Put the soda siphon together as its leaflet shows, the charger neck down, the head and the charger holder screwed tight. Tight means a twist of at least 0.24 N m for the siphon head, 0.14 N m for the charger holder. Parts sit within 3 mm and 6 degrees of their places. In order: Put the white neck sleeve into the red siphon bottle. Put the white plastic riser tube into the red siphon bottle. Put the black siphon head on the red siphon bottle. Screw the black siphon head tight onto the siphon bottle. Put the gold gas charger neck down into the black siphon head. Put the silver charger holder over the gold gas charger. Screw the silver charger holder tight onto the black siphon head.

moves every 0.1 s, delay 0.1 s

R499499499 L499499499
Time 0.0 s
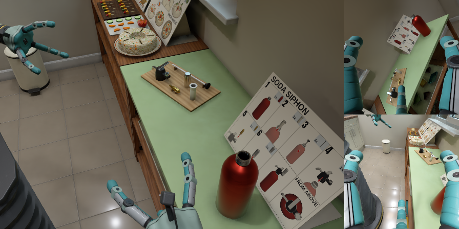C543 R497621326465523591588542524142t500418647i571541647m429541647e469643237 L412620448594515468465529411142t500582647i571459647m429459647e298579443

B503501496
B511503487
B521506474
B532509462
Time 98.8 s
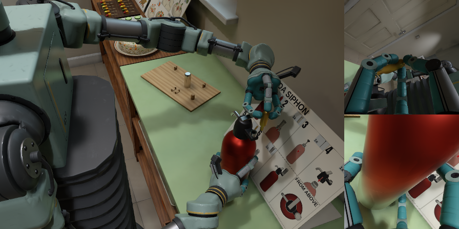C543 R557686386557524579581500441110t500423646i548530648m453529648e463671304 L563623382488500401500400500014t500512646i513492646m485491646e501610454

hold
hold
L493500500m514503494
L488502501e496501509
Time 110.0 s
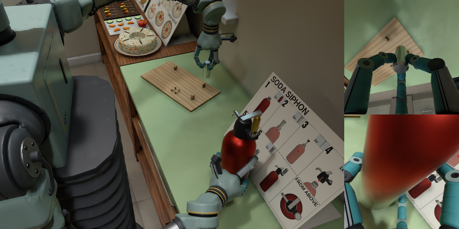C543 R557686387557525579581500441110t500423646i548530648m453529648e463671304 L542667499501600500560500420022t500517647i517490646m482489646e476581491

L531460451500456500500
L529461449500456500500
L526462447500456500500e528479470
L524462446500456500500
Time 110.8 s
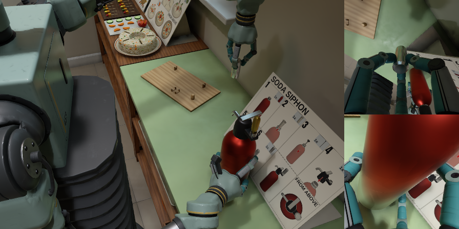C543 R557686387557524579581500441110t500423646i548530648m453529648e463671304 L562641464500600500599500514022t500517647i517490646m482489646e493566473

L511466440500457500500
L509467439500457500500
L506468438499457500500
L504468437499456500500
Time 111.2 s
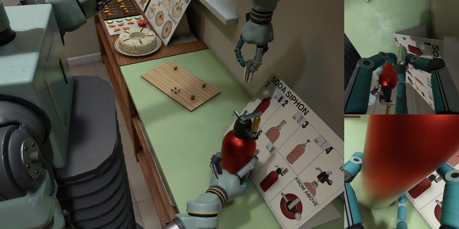C543 R557686387557524579581500441110t500423646i548530648m453529648e463671304 L567630443500600500578499562022t500517647i517490646m482489646e499560461

L501469437500456500500
L499471436500457500500
L495472436500457500500
L493474436500457500500
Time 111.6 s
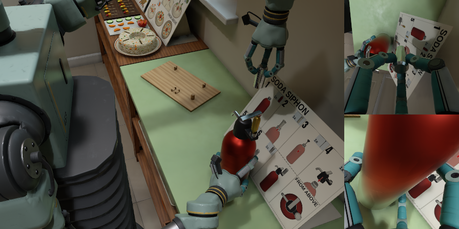C543 R557686387557524579581500441110t500423646i548530648m453529648e463671304 L569619421500600500536500593022t500517647i517490646m482489646e504553449

L490475436500457500500
L488477437500458500500
L486480441499460500500
L486483447499464500500
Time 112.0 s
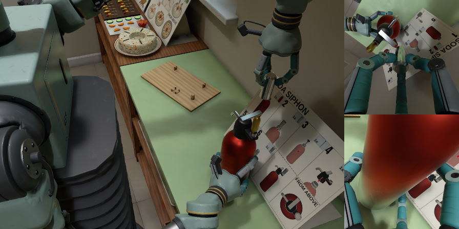C543 R557686386557524579581500441110t500423646i548530648m453529648e463671304 L567611399500600500485500599022t500517647i517490646m482489646e506548435

L487489459499474500500
L489493470500485500500
L492497484
L495498493t500491496i490506495m511507495
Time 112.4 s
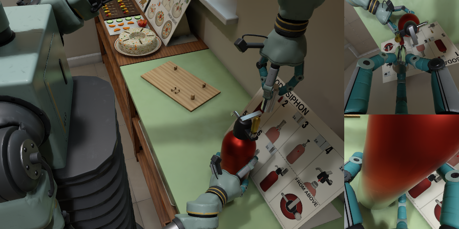C543 R557686386557524579581500441110t500423646i548530648m453529648e463671304 L563607383500600500452500588022t500517647i517490646m482489646e507546426

hold
hold
hold
hold
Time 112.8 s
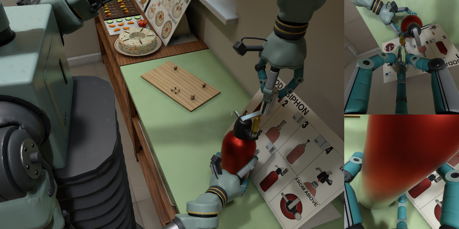C543 R557686386557524579581500441110t500423646i548530648m453529648e463671304 L562606381500600500451500587023t500517647i517490646m482489646e507545425

L498499501
L498499502
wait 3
L494503501
L490507502
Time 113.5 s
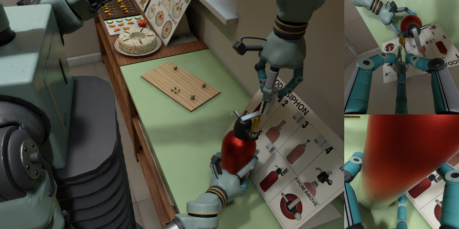C543 R557686386557524579581500441110t500423646i548530648m453529648e463671304 L562607381500600500451500587023t500517647i517490646m482489646e507545425

L488510503
L488511503
L492511501
L495512500
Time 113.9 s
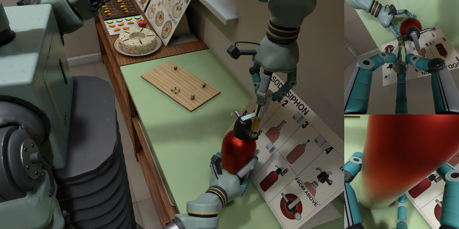C543 R557686386557524579581500441110t500423646i548530648m453529648e463671304 L559610382500600500451500587023t500517647i517490646m482489646e506546429

L498512500
L498513500
L499516501
L499519501
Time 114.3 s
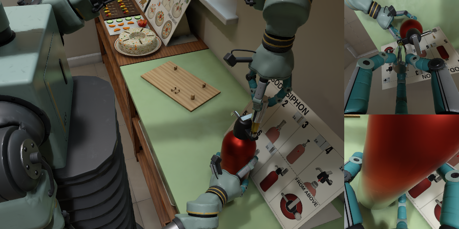C543 R557686386557524579581500441110t500423646i548530648m453529648e463671304 L558615382500600500451500587023t500517647i517490646m482489646e507549431

L500520501
L499519501
L499515501
L498512500
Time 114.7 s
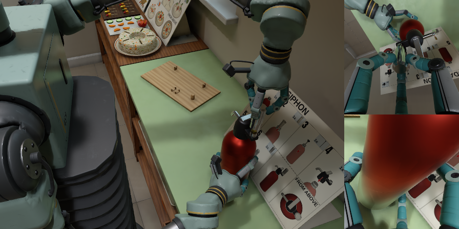C543 R557686386557524579581500441110t500423646i548530648m453529648e463671304 L559622382500600500451500587023t500517647i517490646m482489646e508553431

L499510500
L499508500
L498505500
hold
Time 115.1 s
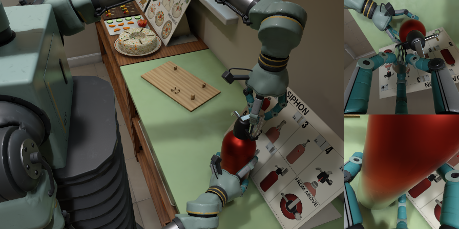C543 R557686386557524579581500441110t500423646i548530648m453529648e463671304 L559626382500600500451500587023t500517647i517490646m482489646e509555432

hold
Lt499489495i488508494m513509493
Lt499491495i490507495m512508494
L499499501500502500500
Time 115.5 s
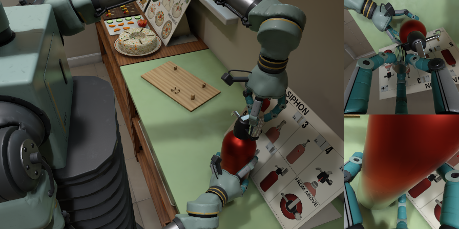C543 R558686386557524579581500441110t500423646i548530648m453529648e463671304 L558627382500600500451500587023t500517647i518490646m482489646e509556432

L499499501500514500500
L499499501500530500500
L500499500500547500500t499489495i488507494m513508493
L500499500500558500500t499488495i486508493m514509493
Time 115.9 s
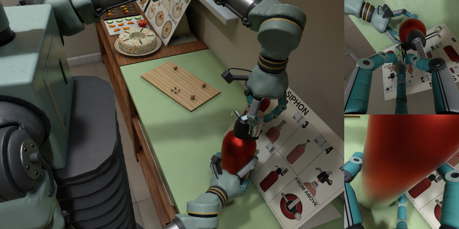C543 R558686386557524579581500441110t500423646i548530648m453529648e463671304 L558627382500600500464500593023t500517646i518490646m482489646e509556432

L500499500500564500500t499491496i489506495m511507494
L500499500500566499500t499489496i488507495m513508494
L500499499500567499500t499488495i486509493m514509493
L500499499500567500500t499487494i485510492m516510492
